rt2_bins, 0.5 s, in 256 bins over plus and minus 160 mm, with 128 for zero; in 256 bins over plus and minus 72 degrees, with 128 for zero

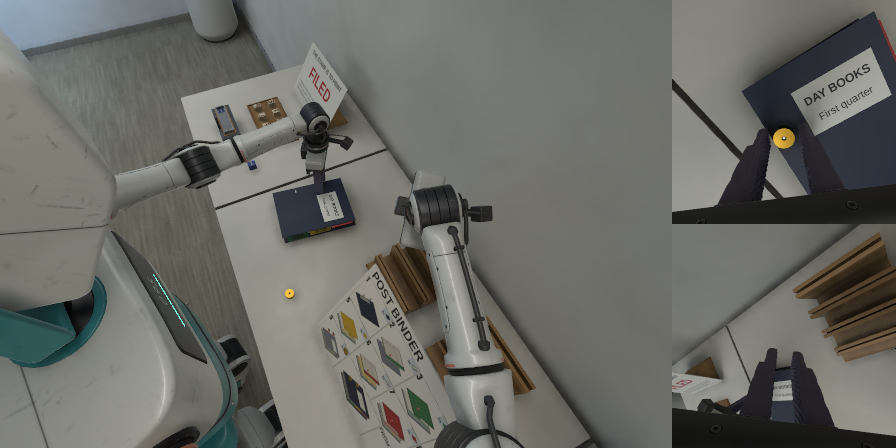R 606 -69 281, 41 35 -84, -69 -48 -54, 18. L 609 265 52, 0 0 -100, -73 -69 0, 34. Base. Camera 233 -268 887, 33 40 -86, 76 -65 -1

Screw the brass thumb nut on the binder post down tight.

0 128 128 128 128 128 128 220 128 128 128 128 128 100 254 128 128 128
